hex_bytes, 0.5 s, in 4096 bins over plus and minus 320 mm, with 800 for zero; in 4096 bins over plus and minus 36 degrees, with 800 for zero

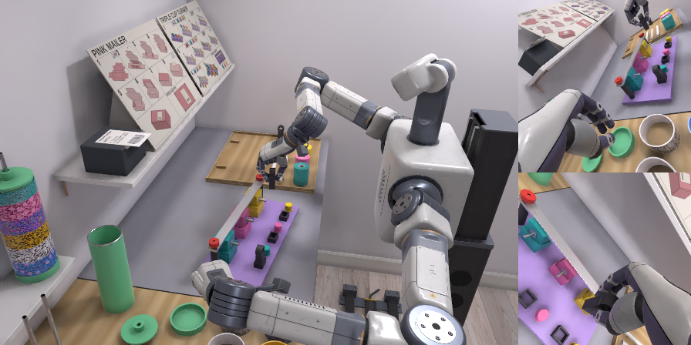R 48 662 1121, 2 98 18, -99 0 10, 13, tips 15 32 124, 24 59 125, 6 60 125, -10 42 56, -22 42 51. L -79 689 662, -11 94 32, 31 34 -89, 5, tips 15 -37 124, 24 -57 125, 6 -56 126, -10 -40 66, -22 -39 60. Base. Camera 861, 1 50 87, 100 -1 0

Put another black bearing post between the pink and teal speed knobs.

9EF7BA9C686D816A44FF2800800800800800800800800800800800800800800800800800800800800800F39800800800800800800800800800800800800800800800800800800
